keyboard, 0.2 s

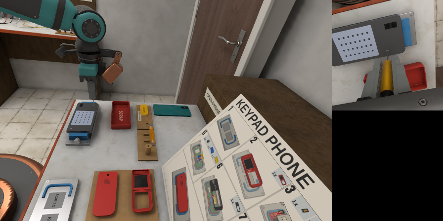R -200 354 550, 0 100 0, -16 0 99, 14. Camera 450, 9 57 82, 99 -15 0

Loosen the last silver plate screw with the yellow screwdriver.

> q23 x14
